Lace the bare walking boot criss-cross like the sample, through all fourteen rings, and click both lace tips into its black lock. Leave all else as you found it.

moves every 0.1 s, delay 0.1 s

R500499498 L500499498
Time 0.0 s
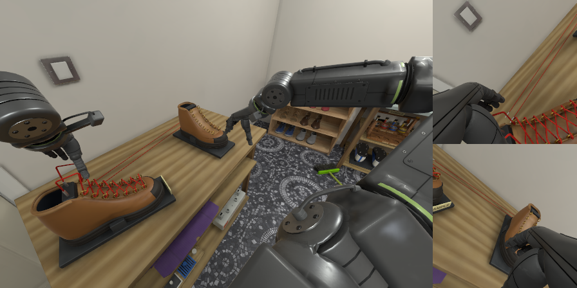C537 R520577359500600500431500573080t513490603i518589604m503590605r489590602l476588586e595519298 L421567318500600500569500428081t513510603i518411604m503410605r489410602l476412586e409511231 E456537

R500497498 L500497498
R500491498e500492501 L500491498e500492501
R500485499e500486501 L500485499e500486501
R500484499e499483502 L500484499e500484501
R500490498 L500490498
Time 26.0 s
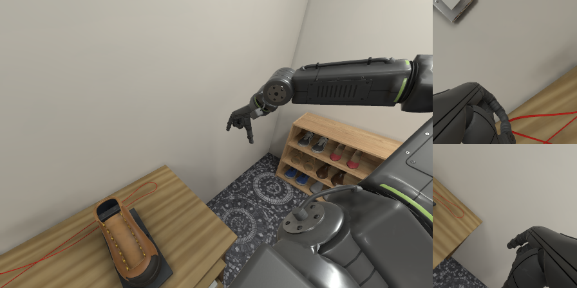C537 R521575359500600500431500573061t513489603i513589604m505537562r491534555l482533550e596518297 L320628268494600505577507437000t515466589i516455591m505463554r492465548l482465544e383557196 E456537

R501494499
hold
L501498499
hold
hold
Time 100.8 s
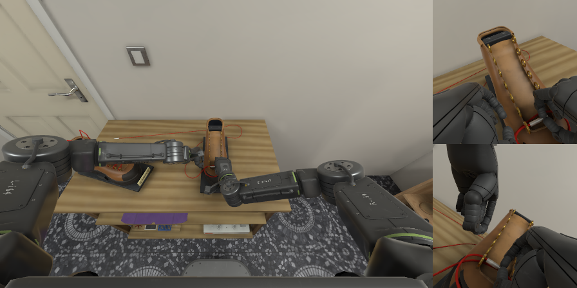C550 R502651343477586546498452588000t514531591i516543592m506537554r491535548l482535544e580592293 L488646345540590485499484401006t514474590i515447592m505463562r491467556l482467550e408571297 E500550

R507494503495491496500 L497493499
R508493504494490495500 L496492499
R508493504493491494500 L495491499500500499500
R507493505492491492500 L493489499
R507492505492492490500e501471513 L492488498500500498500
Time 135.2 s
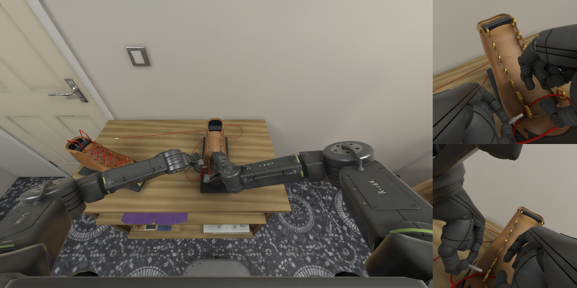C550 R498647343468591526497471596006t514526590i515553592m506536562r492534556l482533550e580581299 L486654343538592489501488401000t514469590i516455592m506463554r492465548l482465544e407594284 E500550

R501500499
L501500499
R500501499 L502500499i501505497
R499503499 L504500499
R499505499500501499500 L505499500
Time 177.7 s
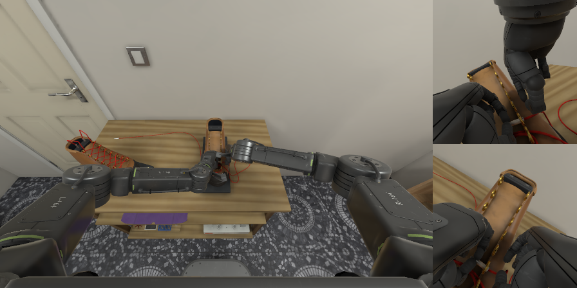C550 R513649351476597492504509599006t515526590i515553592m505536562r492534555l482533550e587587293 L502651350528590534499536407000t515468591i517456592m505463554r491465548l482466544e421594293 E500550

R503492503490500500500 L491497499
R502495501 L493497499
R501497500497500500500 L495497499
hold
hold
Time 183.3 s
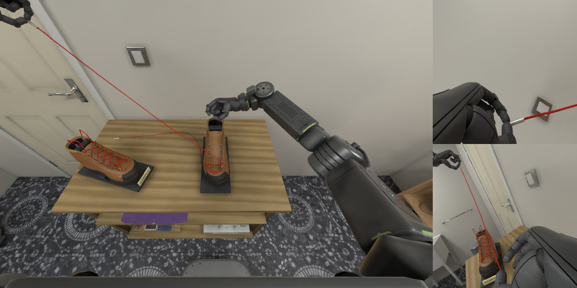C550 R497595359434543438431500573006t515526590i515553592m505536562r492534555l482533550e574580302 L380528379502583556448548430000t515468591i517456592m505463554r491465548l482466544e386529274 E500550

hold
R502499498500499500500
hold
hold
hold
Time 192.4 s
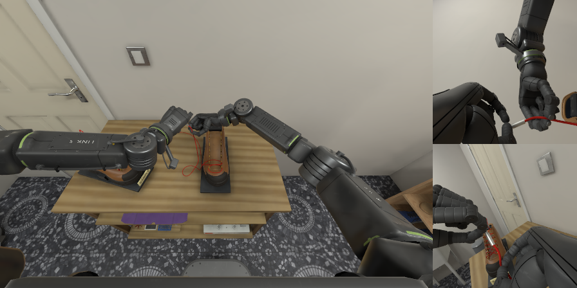C550 R480604348435543437431500572000t515532591i516544593m505537554r491535549l482535544e570587300 L475590350495564577433555450000t515469591i517455592m505463554r491465548l482466544e391553286 E500550

Lt500503500i499494500m500500505r500501503
Li499498500m500500505
Lr500500502l500500501
Ll500500501
Ll500500501
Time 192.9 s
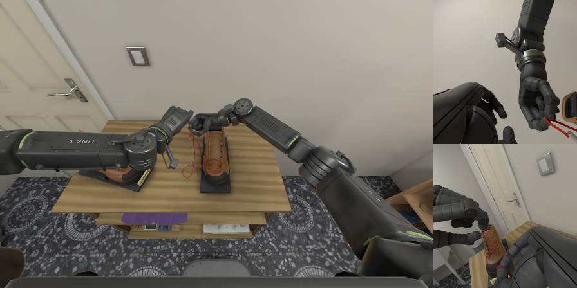C550 R480604348435543437431500572000t515532591i516544593m505537554r492535548l482535544e570587300 L475590350495564577433555450006t514474591i515447592m505463561r491466552l482467547e391553286 E500550

Lr500500502l501500501
Ll501500501
L501499498l500500501
L500497496r500500501l500500501
L499495493l500500501
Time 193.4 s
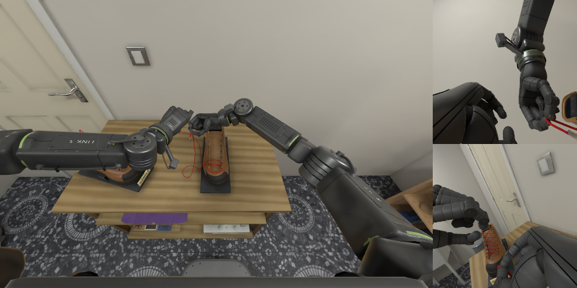C550 R480604348435543437431500572000t515532591i516544593m505537554r492535548l482535544e570587300 L475590350495564577433555450006t514474591i515447592m505463562r491466555l482467548e391553286 E500550

R500498499503498498500 L498494490501501501500
R501497499506495496500 L498494488502501502500
R501496499509491493500 L500497488503502506500
R501496499511489491500 L503502489504502509500
R501495499512488490500 L506508490506504513500
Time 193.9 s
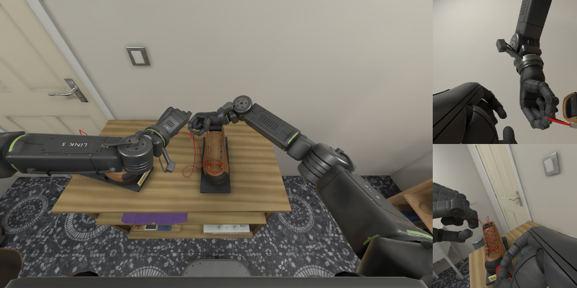C550 R480604348440549437427499568000t515532591i516544593m505537554r492535548l482535544e569585301 L474588347495562578431554452006t514474591i515447592m505463562r491466555l482467549e389553284 E500550

R502495499513487490500 L509513490508505516500
R502495499514487490500 L510516491509505518500e511503513
R502495499514487490500 L510516491510505518500e513503514
R502495498514487490500 L510517491509506519500
R502495498514486490500e488475508 L510517491509506519500
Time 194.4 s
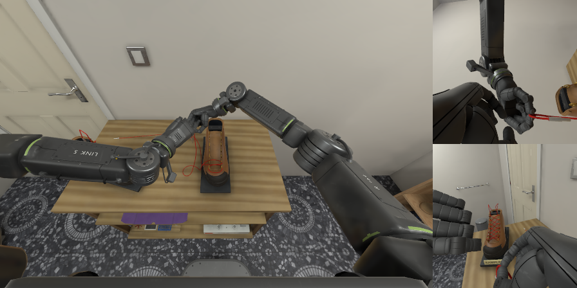C550 R481602348461569439415499553000t515532591i516544593m505537554r492535548l482535544e564577305 L477593343487550586416541463006t514474591i515447592m505463562r491466555l482467549e393554288 E500550

R501495498514486490500e489472508 L510517491509506519500
R501495498514487490500e489469509 L510516492509505518500e512512511
R501496498514487490500e490473506 L510516494509505518500e509516508
R502495498514487490500e489476505 L509514497509505518500e507518505
R502496498513487489500e489478504 L507512501509505517500e505514502
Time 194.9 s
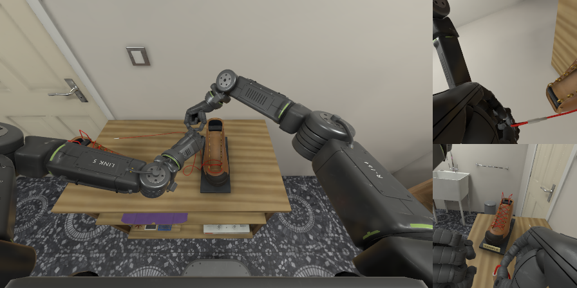C550 R482602349486585450406504534000t515532591i516544593m505537554r492535548l482535544e560565309 L481601340483532593405519476006t514474591i515447592m505463562r491466555l482467549e398558293 E500550

R502496497513487489500e489478503 L506509503508505515500e505509503
R502497497512488490500e490481502 L505506503505504511500
R502497497511489492500 L503503502503502508500
R501497498508492494500 L502501501502501504500
R501498498506495496500
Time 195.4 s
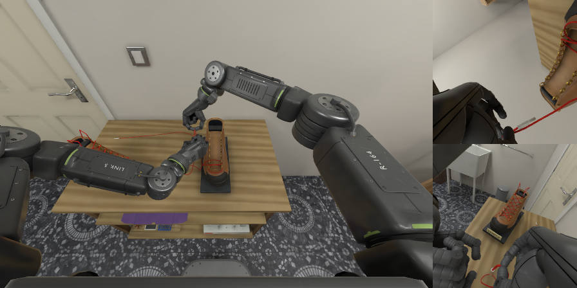C550 R484601349508594467403514517000t515532591i516544593m505537554r492535548l482535544e557556310 L484604341484518597401501483006t514474591i515447592m505463562r491466555l482467549e401562294 E500550

hold
hold
hold
L501501501499500501500
L501502504498500502500
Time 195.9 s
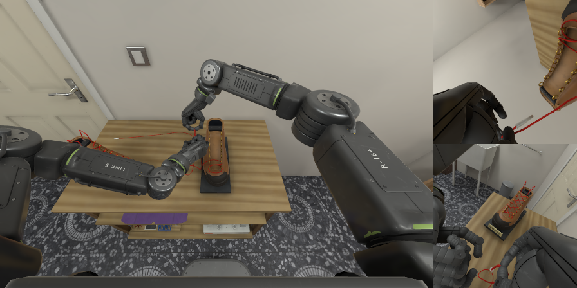C550 R484601349513595472402517513000t515532591i516544593m505537554r492535548l482535544e556555310 L484604342484517597401500483006t514474591i515447592m505463562r491466555l482467549e401562294 E500550

L500502508497500504500
L500502510497500505500
L500503510497500505500
L500503510497500504500
L500503507497500503500
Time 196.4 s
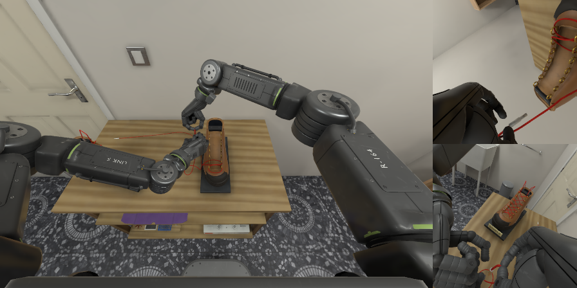C550 R484601349513595472402517514000t515532591i516544593m505537554r492535548l482535544e556555310 L483606345483520596402494483006t514474591i515447592m505463562r491466555l482467549e402560295 E500550

L500501505498500503500
hold
L501500500
hold
hold
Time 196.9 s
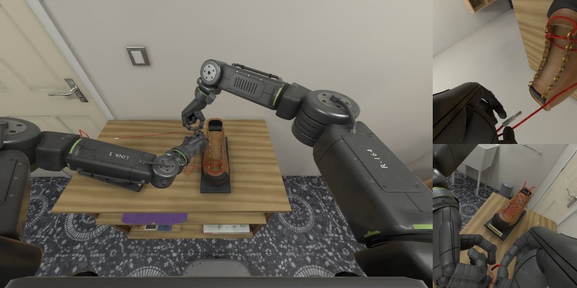C550 R484601349513595472402517514000t515532591i516544593m505537554r492535548l482535544e556555310 L483607348482522596402490484006t514474591i515447592m505463562r491466555l482467549e403558296 E500550

Lt500495500i500505500
hold
Li501505500
Lt500498500i501506500
Lt500498500
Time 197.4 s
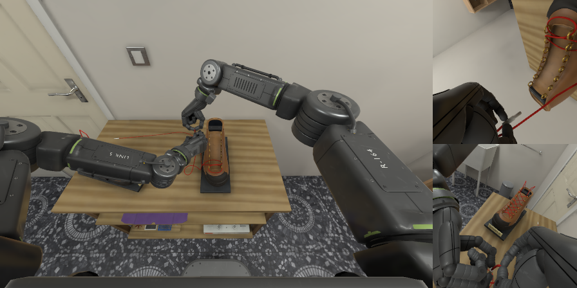C550 R484601349513595472402517514000t515532591i516544593m505537554r492535548l482535544e556555310 L483607348482522596402490484000t515470591i515452592m505463562r491466555l482467549e403558296 E500550

Lt500500499i500505499
Lt500499499i500502498
Lt501497498i501503497m500500497r500500498l501500498
hold
Li501504498r500500498
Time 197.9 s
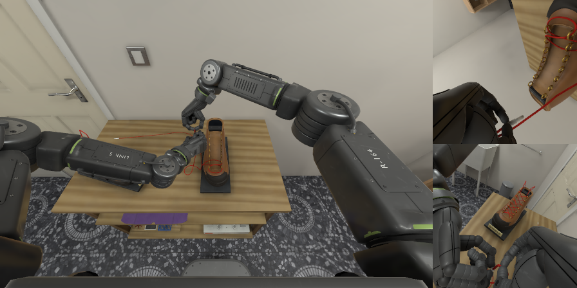C550 R484601349513595472402517514000t515532591i516544593m505537554r492535548l482535544e556555310 L483607348482522596402490484000t515470590i516456592m505463561r491466555l482467549e403558296 E500550

Lt500498499i500503499m500500497r500500498l500500498
Lr500500498
Lt500497499r500500498
hold
hold
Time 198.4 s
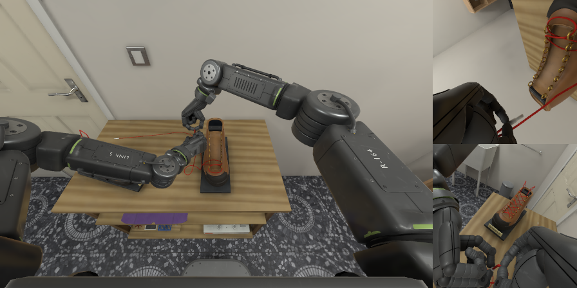C550 R484601349513595472402517514000t515532591i516544593m505537554r492535548l482535544e556555310 L483607348482522596402490484000t515470590i516456592m506463557r491466552l482467546e403558296 E500550

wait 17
Rt500504497i501496496m500500501
Rt500500498i500502498m500499504r500500502l501499502
Rt500495499i499507499r500499503l500499502
Rt500494500i499508500m500498504r500498506l500499505
Rt500494501i499507501m500499503r500499505l500499504
Rl500499503
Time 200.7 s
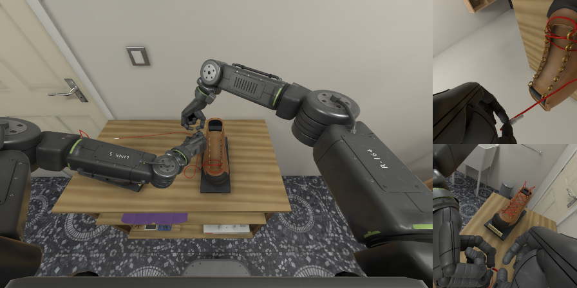C550 R484601349513595472402517514002t515528590i515551592m505536559r492534553l482533548e556555310 L483607348482522596402490484000t515469590i516456592m506463557r492466551l482467546e403558296 E500550

Rt500499500i500501500m500500502
Rm500501502r500500501
hold
hold
hold
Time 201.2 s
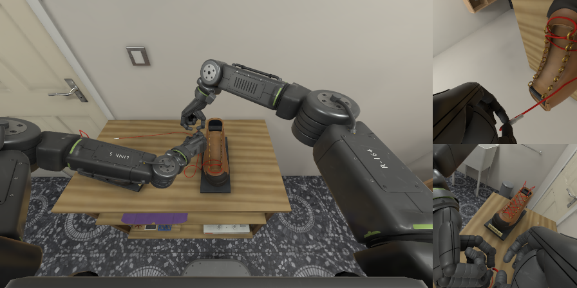C550 R484601349513595472402517514006t515526590i515553592m505536562r492534555l482533550e556555310 L483607348482522596402490484000t515469590i516456592m506463557r492466551l482467546e403558296 E500550

hold
hold
hold
hold
hold
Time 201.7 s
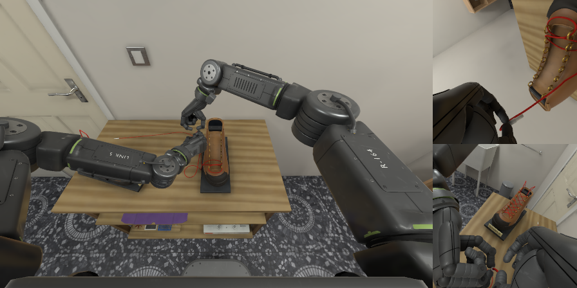C550 R484601349513595472402517514006t515526590i515553592m505536562r492534556l482533550e556555310 L483607348482522596402490484000t515469590i516456592m506463557r492466551l482467546e403558296 E500550

hold
hold
hold
hold
hold
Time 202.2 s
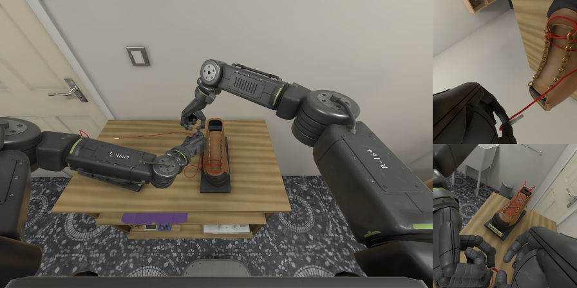C550 R484601349513595472402517514006t515526590i515553592m505536562r492534556l482533550e556555310 L483607348482522596402490484000t515469590i516456592m506463557r492466551l482467546e403558296 E500550

hold
R504495500 L500500499498498497500
R506492502e500494500 L500502500495496493500
R509490504501502501500e504491501 L500503501492493489500
R511491504501504501500 L500504502490492487500
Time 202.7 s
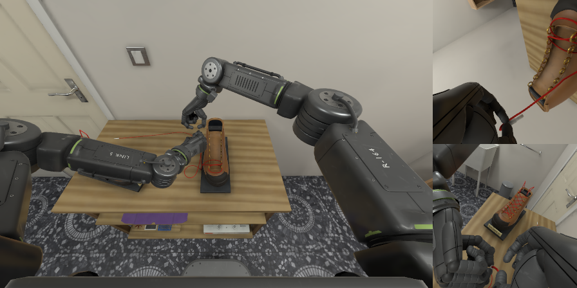C550 R485599349513595472402517514006t515526590i515553592m505536562r492534556l482533550e557554310 L483608348480526594402494481000t515469590i516456592m506463557r492466551l482467546e403559296 E500550

R513495503502508502500 L499504502489490485500
R515498502503511502500 L499505502489490484500
R516502501505514503500 L499505502489489484500e500505500
R516505500505516504500 L499505502489490484500
R516507500506518504500 L499505502488490484500
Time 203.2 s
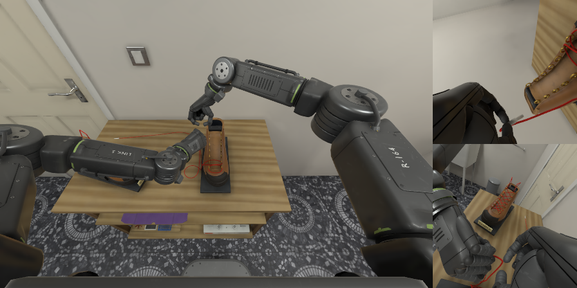C550 R490598351506597475405513529006t515526590i515553592m505536562r492534556l482533550e566552309 L482611349475547584407512466000t515469590i516456592m506463557r492466551l482467546e403562295 E500550

R515509499505518504500 L498505502488490484500
R515509499506519504500 L497505503488489484500
R515510499506519504500e526497492 L497505503488489484500
R515509499506519505500e524496492 L498505503489490484500
R515509499505518505500e521495492 L498505502489490484500
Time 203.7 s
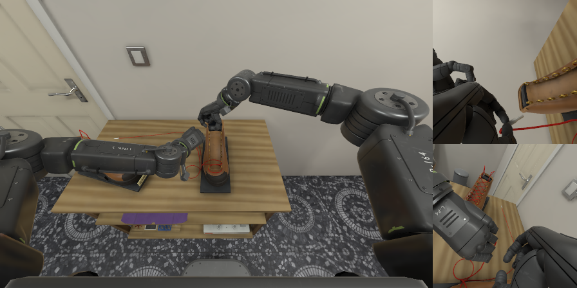C550 R496602352494599485417504556006t515526590i515553592m505536562r492534556l482533550e580551306 L481614351477568569419526448000t515469590i516456592m506463557r492466551l482467546e402564295 E500550

R515509498505518505500 L498506502488490484500
R514509498506519504500 L497505503488489484500
R514510498506519504500 L497506503488490484500
R514510499506519504500 L497507503489490484500
R514510499505519504500 L497510503489490484500
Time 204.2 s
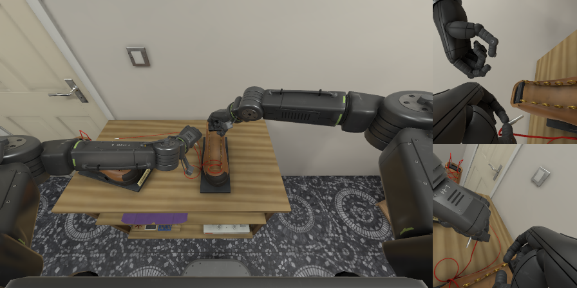C550 R502607352484599497437493577006t515526590i515553592m505536562r492534556l482533550e589550302 L480618352486585552436532430000t515469590i516456592m506463557r492466551l482467546e401567293 E500550

R514510499505519504500 L498514503488489484500e500508498
R512511498506519505500 L499518503488489484500e502509499
R510513498507518505500 L500522503488490484500e503511499
R506518498508517506500 L500524503489490484500e503514498
R502523498509516507500 L500526503489490484500
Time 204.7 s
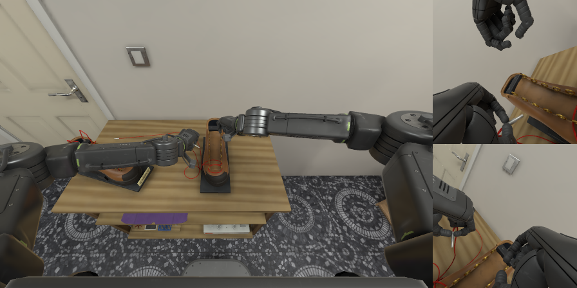C550 R508612352478597511462481591006t515526590i515553592m505536562r492534556l482533550e595558298 L480626353502594533457531415000t515469590i516456592m506463557r492466551l482467546e400571292 E500550

R497530497511515508500 L500526503489489484500
R492534496512513509500e491546492 L500526503488489484500
R489537496513512509500 L500526503488490484500
R487537496512510509500 L500526503488490484500
R486536496511509508500 L500526503489490484500
